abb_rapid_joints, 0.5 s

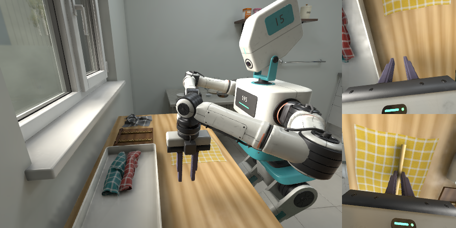R joints 103 13 -96 97 -79 85 -7, 407 6 21, 2 0 -100, 100 1 2, 14. L joints 99 58 -85 95 -80 99 -50, 474 303 76, 1 -9 -100, -100 -1 -1, 32. Torso joints 212. Base. Camera 561 803 485, -7 -94 -34, -100 8 -1
T_ROB_R: MoveAbsJ [102.8,12.6,-96.4,97.5,-79.1,84.8,-7.1], vmax, fine, tool0;
T_ROB_R: g_MoveTo 13.7;
T_ROB_L: MoveAbsJ [99.0,57.5,-84.6,95.1,-80.2,99.0,-50.2], vmax, fine, tool0;
T_ROB_L: g_MoveTo 31.9;
Set_torso [211.9];
Set_base [0.0,0.0,0.0];

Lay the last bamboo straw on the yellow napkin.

T_ROB_R: MoveAbsJ [102.0,12.5,-96.7,96.8,-79.1,84.6,-7.7], vmax, fine, tool0;
T_ROB_R: g_MoveTo 28.7;
